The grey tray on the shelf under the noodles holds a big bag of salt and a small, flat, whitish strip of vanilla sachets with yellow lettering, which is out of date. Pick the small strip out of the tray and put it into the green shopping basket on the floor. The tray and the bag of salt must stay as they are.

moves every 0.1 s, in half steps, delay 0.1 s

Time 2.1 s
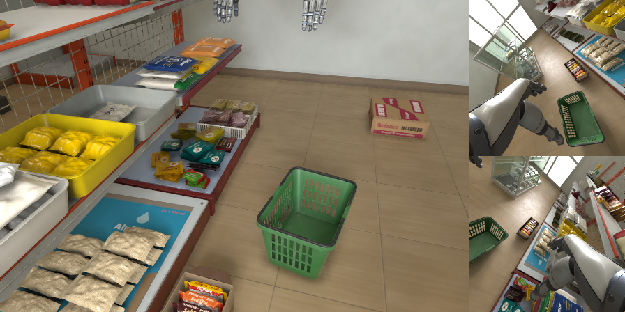C533 R497562585500600501471501404096t515488623i521606624m504606625r487607622l472604602e515504674 L561561545500600501529500596096t515512623i521394624m504394625r487393622l472396602e629536591

hold
R500502500 L500502500
R500506500e500508500 L500508500e500508500
R500514500e500516500 L500514500e500516500
R500520500e500522500 L500520500e500522500
R500528500e500528500 L500526500e500528500
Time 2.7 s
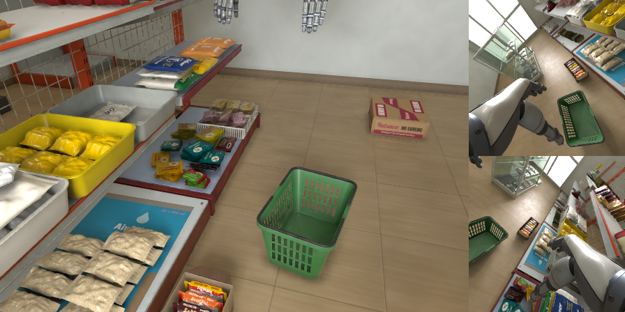C533 R497563585500600501471501404096t515488623i521606624m504606625r487607622l472604602e515506674 L561563545500600501529500596096t515512623i521394624m504394625r487393622l472396602e629538591

R500536500e500536500 L500536500e500536500
R500540500e500540500 L500542500e500540500
R500546500e500542500 L500546500e503542501
R500552500e502544499 L500552500e503542503
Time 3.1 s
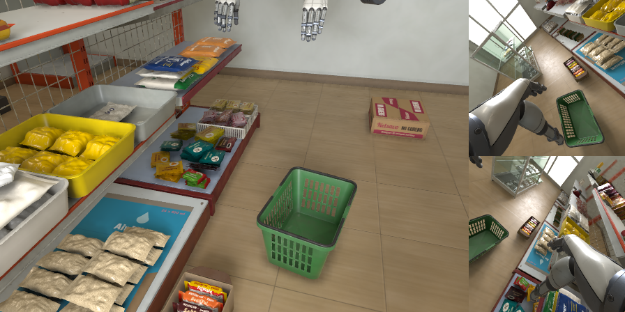C533 R497571585500600501471501404096t515488623i521606624m504606625r487607622l472604602e515513674 L561570545500600501529500596096t515512623i521394624m504394625r487393622l472396602e629545591

R500548500e502544499 L500548500e503542503
R500544500e502544499 L500544500e503542501
R500542500e500542500 L500540500e500542500
R500540500e500540500 L500540500e500542500
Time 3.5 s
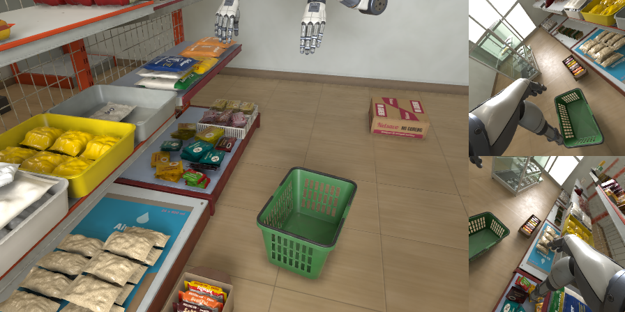C533 R497580585500600501471501404096t515488623i521606624m504606625r487607622l472604602e515523674 L561580545500600500529500596096t515512623i521394624m504394625r487393622l472396602e629554592

R500542500e500542500 L500542500e500542500
R500542500e500540500 L500542500e500540500
R500540500e500540500 L500540500e500540500
R500538500e498540501 L500538500e500540500
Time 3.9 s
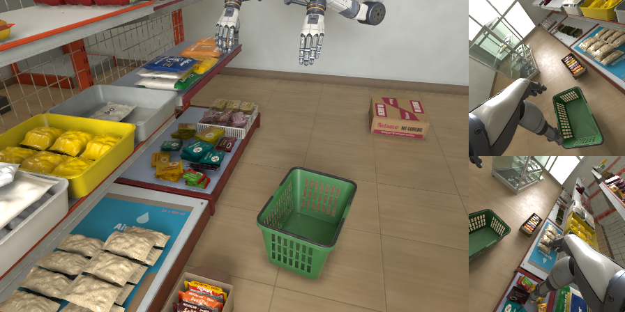C533 R497590585500600501471501404096t515488623i521606624m504606625r487607622l472604602e515532674 L561589545500600500529500596096t515512623i521394624m504394625r487393622l472396602e629563592

R500540500e500540500 L500540500e500542500
R500540500e500540500 L500540500e500542500
R500538500e500540500 L500538500e500540500
R500538500e500540500 L500538500e500540500
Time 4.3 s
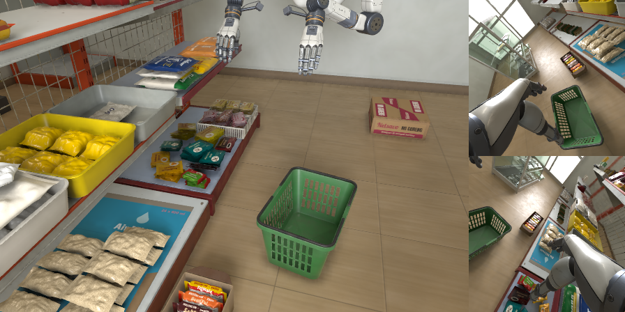C533 R497598585500600501471501404096t515488623i521606624m504606625r487607622l472604602e515540674 L561598545500600501529500596096t515512623i521394624m504394625r487393622l472396602e629572592

R500538500e500540500 L500538500e500540500
R500544500e500542500 L500542500e500542500
R500542500e500540500 L500542500e500542500
R500540500e500540500 L500542500e500542500
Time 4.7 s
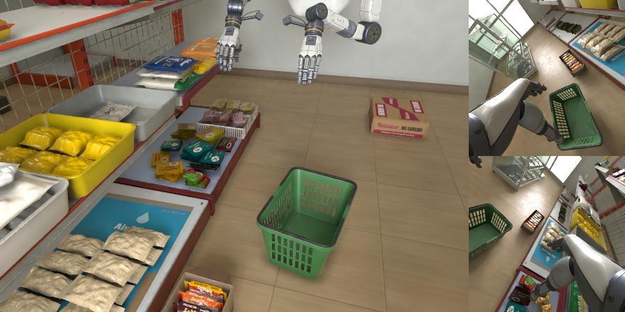C533 R497608585500600501471501404096t515488623i521606624m504606625r487607622l472604602e515549674 L561607545500600500529500596096t515512623i521394624m504394625r487393622l472396602e629581592

R500538500e500538500 L500538500e500540500
R500542500e500540500 L500542500e500540500
R500542500e500540500 L500540500e500540500
R500540500e500542500 L500540500e500542500
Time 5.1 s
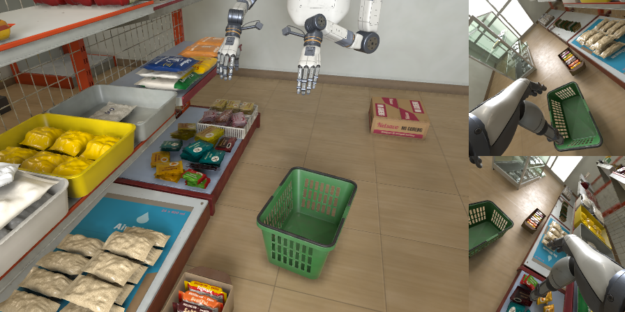C533 R497617585500600501471501404096t515488623i521606624m504606625r487607622l472604602e515558674 L561616545499600500529500596096t515512623i521394624m504394625r487393622l472396602e629590592

R500540500e500542500 L500540500e500542500
R500542500e500542500 L500542500e500542500
R500544500e500542500 L500544500e500542500
R500542500e500542500 L500544500e500542500
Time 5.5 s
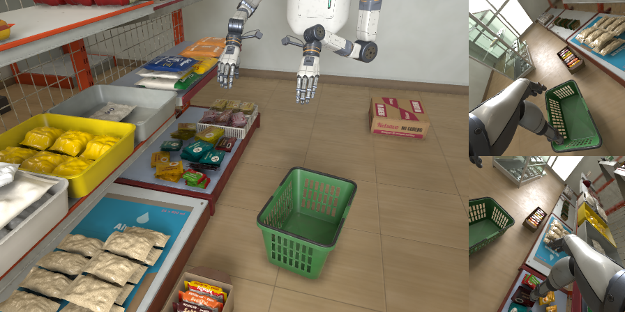C533 R497626585500600501471501404096t515488623i521606624m504606625r487607622l472604602e515567674 L561625545499600500529500596096t515512623i521394624m504394625r487393622l472396602e629599592

R500540500e500542500 L500540500e500542500
R500540500e500542500 L500540500e500542500
R500540500e500540500 L500540500e500542500
R500542500e500540500 L500540500e500542500
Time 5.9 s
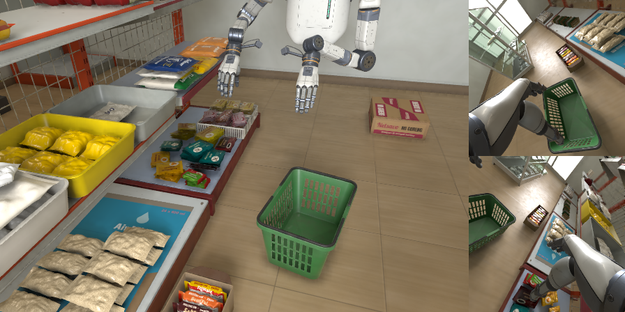C533 R497635585500600501471501404096t515488623i521606624m504606625r487607622l472604602e515576674 L561634545500600501529500596096t515512623i521394624m504394625r487393622l472396602e629608592

R500542500e500542500 L500542500e500542500
R500540500e500540500 L500540500e500542500
R500540500e500542500 L500542500e500542500
R500538500e500540500 L500538500e499542498
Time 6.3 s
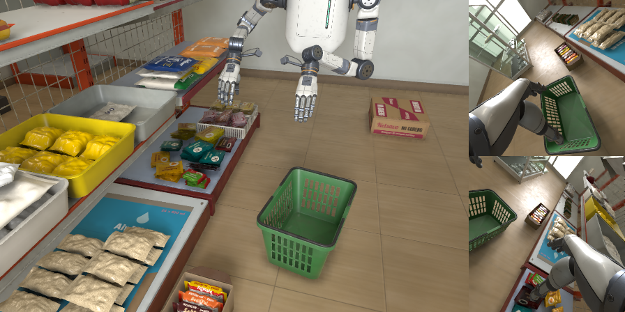C533 R497644585500600501471501404096t515488623i521606624m504606625r487607622l472604602e515585674 L561643545500600501529500596096t515512623i521394624m504394625r487393622l472396602e629617592

R500536500e501540502 L500534500e499542498
R500530500e499536503 L500530500e497542497
R500522500e498528501 L500524500e497530499
R500516500e498516501 L500516500e500518500
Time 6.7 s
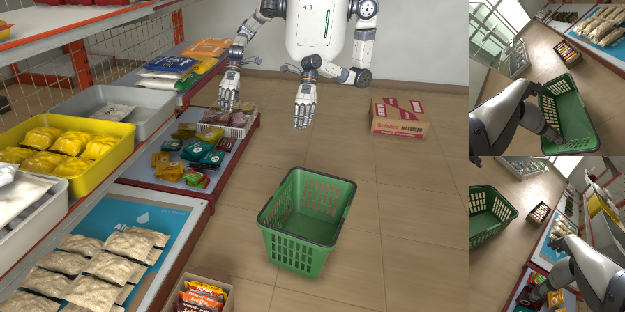C533 R497652585500600501471501404096t515488623i521606624m504606625r487607622l472604602e515594674 L561651545500600500529500596096t515512623i521394624m504394625r487393622l472396602e629626591

R500510500e500508500 L500508500e500508500
L500504500
hold
hold
R486484478497510499500t500505501i500495501m500494500r500494500l500496502 L536494482e533496481
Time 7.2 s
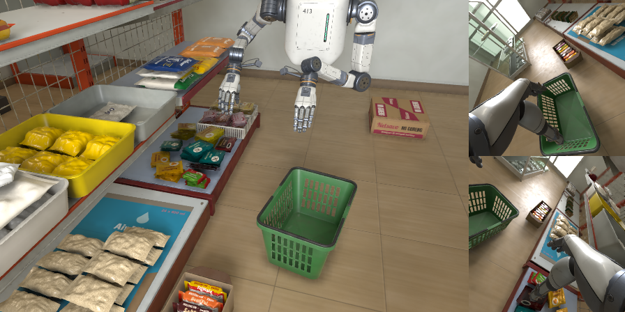C533 R497654585500600501471501404096t515488623i521606624m504606625r487607622l472604602e515596674 L561653545499600500529500596096t515512623i521394624m504394625r487393622l472396602e628629591

R468464455497518499500t500512501i500488501m500488500r500488500l500491505 L570484461e562492472
R457450440495524498500t500513501i500487501m500488500r500488500 L588476451e572486476
R452446434495530498500t500506500i500496500m500495500r500495500l501494503 L592474451e573482482
R448444429495532498500t500502500i500500499r500496500 L594474450e576476483
